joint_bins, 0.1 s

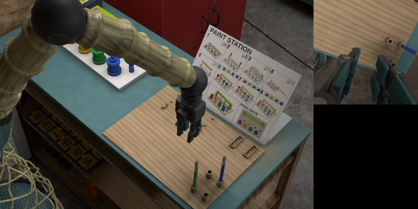R joints 164 31 -26 113 -29 -42 -21, 556 -593 233, 0 1 -100, 14 -99 -1, 30. Torso joints 618. Base. Camera -153 -1259 1407, 44 51 -73, 76 -65 0

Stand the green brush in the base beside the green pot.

128 132 123 122 128 125 125 68 128 128 128 128
